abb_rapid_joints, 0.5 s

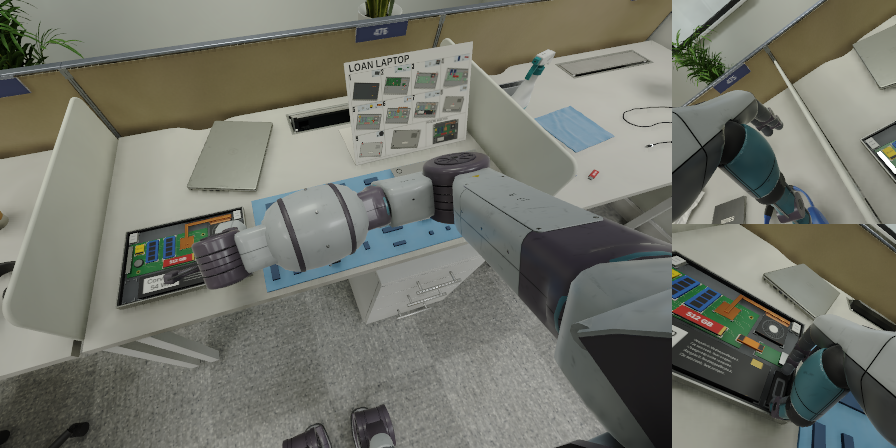R joints 78 19 -93 114 18 -93 99, 543 132 785, 0 5 -100, 100 -6 0, 22, tips 21 28 153, 22 88 154, 9 54 90. L joints 34 50 18 106 52 -88 2, 641 580 1021, 0 0 -100, -100 0 0, 119, tips 21 13 152, 30 -130 154, 6 -130 154. Torso joints 485. Base. Head -17 58. Camera 179 -20 1434, 51 -15 -85, -29 -96 0
T_ROB_R: MoveAbsJ [78.0,19.3,-93.5,113.7,17.6,-93.0,99.2], vmax, fine, tool0;
T_ROB_R: g_MoveTo 22.4;
T_ROB_R: Set_thumb [21.3,28.3,152.9];
T_ROB_R: Set_index [22.2,88.0,154.4];
T_ROB_R: Set_middle [8.8,54.2,90.3];
T_ROB_L: MoveAbsJ [34.0,50.2,17.5,106.3,52.3,-88.3,1.7], vmax, fine, tool0;
T_ROB_L: g_MoveTo 119.0;
T_ROB_L: Set_thumb [21.4,13.5,151.9];
T_ROB_L: Set_index [29.9,-129.6,153.6];
T_ROB_L: Set_middle [5.8,-130.1,154.5];
Set_torso [484.6];
Set_base [0.0,0.0,0.0];
Set_head [-16.6,57.8];

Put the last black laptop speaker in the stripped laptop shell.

T_ROB_R: MoveAbsJ [78.5,19.6,-92.6,115.1,18.4,-94.2,98.8], vmax, fine, tool0;
T_ROB_R: g_MoveTo 22.2;
T_ROB_R: Set_thumb [21.9,28.1,153.0];
T_ROB_R: Set_index [22.2,87.2,154.4];
T_ROB_R: Set_middle [8.8,54.2,92.9];
